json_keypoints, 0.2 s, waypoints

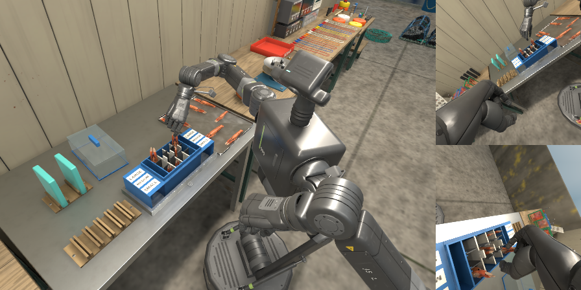R 361 -251 1075, 26 -10 -96, 35 94 0, 16, tips 15 25 124, 16 69 126, 6 44 75, -10 40 66, -22 39 60. L 261 302 1236, 0 0 -100, -65 76 0, 9, tips 15 -30 124, 16 -65 126, 6 -43 74, -10 -40 66, -21 -40 59. Base. Camera 460 552 1753, -24 -69 -68, -96 26 7
{"right": {"points": [329.1, -239.2, 1190.3, 354.4, -268.2, 1075.2, 367.0, -234.2, 1075.1], "thumb": [15.0, 25.1, 124.3], "index": [15.5, 68.7, 125.6], "middle": [6.4, 44.0, 74.5], "ring": [-9.8, 40.3, 66.2], "little": [-21.6, 39.0, 59.7]}, "left": {"points": [261.4, 302.4, 1356.1, 251.5, 313.4, 1236.1, 270.5, 290.9, 1236.1], "thumb": [14.9, -29.6, 124.3], "index": [15.5, -64.6, 125.8], "middle": [6.4, -43.3, 74.3], "ring": [-9.7, -39.9, 66.0], "little": [-21.4, -39.5, 59.1]}, "base": [0.0, 0.0, 0.000]}

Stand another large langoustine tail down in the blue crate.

{"right": {"points": [306.4, -280.4, 1175.7, 336.6, -314.5, 1063.0, 352.0, -279.6, 1063.0], "thumb": [15.1, 23.6, 124.3], "index": [15.5, 69.9, 125.6], "middle": [6.4, 43.9, 74.5], "ring": [-9.9, 40.4, 66.2], "little": [-21.3, 38.8, 58.9]}, "left": {"points": [259.4, 301.1, 1356.5, 250.4, 312.8, 1236.6, 269.2, 290.2, 1236.5], "thumb": [14.8, -29.6, 124.3], "index": [16.1, -64.8, 125.8], "middle": [6.3, -43.3, 74.5], "ring": [-9.8, -40.6, 65.5], "little": [-21.2, -39.5, 58.5]}, "base": [0.0, -0.1, 0.000]}
